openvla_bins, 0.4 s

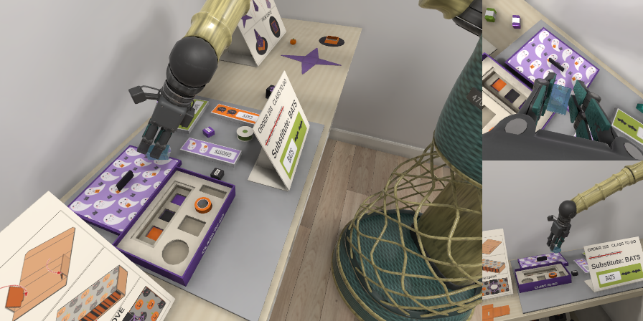R -208 -42 640, -52 60 60, -1 -71 70, 35. Base. Camera 561, -2 -70 -71

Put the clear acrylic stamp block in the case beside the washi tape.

165 175 84 128 159 159 1 128 128 128
